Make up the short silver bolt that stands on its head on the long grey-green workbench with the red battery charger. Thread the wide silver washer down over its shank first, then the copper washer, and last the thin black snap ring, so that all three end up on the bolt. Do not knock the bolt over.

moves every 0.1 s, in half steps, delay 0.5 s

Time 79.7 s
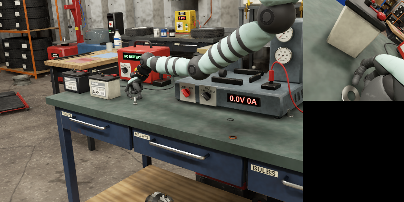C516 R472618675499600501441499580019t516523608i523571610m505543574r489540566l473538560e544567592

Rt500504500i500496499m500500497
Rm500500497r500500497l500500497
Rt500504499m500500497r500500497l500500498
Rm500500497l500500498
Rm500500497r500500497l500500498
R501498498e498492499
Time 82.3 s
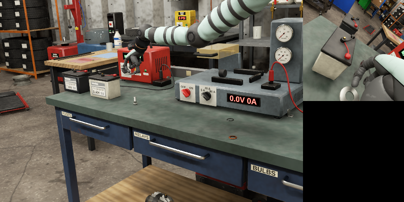C516 R472583675500600500441499580013t516526607i523564608m505544564r488542557l472539552e544531591

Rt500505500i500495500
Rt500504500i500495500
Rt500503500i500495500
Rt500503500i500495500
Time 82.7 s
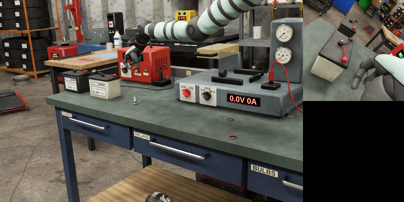C516 R472581675500600500441500580010t516528608i522563609m505543570r489540562l473538556e544529591

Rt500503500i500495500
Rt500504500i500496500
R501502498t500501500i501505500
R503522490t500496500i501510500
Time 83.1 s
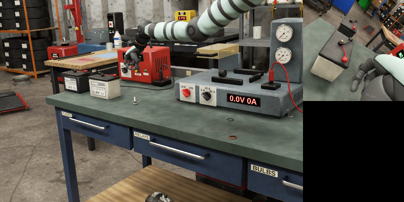C516 R472581675500600500441499580002t516533608i522557609m505543574r489540566l473537560e544529591

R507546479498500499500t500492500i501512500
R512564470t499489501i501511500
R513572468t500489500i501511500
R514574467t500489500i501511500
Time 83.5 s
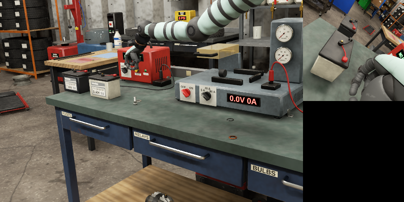C516 R472581675500600500441499580000t516536609i521551610m505543574r489540566l473537560e544529591

R513570468t500491500i501508500
R511562472t500495500
R508552477
R503530486
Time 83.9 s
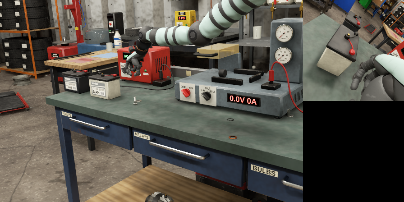C516 R474592670500600500440500580012t515527609i523566609m505543574r489540566l473537560e547537587

hold
R500500500
hold
R500502500
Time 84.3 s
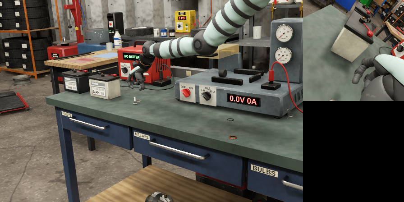C516 R477607663500600500441500580027t515517609i523575610m505543574r489540566l473537560e550543582

R500522500
R502546501
R503544499
R500526500
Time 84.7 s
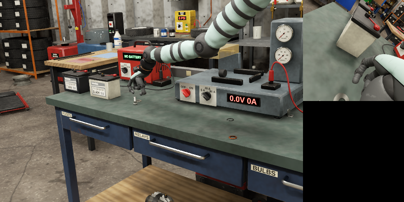C516 R477609662500600500441500580027t515517609i524575610m505543574r489540566l473537560e550544582

R498514499
hold
hold
Rt500503500i500499501
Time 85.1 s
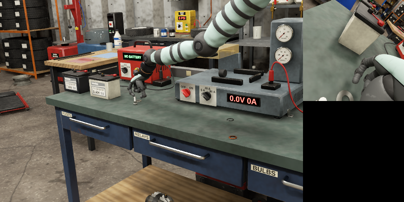C516 R478616662500600499441501580027t515517609i524575610m505543574r489540566l473537560e549541583

Rt500507500i500496500
Ri500495500
Ri499495500
Ri499496500
Ri500496500
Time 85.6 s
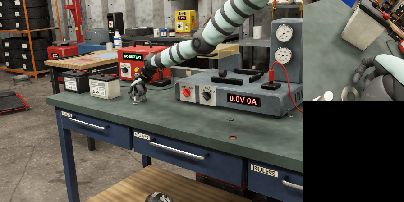C516 R477618662500600500441500580027t515517608i523575609m505543574r489540566l473537560e548540584

Rt500498500i500499500r500500499
Rt501501499i500497499m500500497r500500497l500500498
hold
Rt501504499i500496499m500500497r500500497l500500497
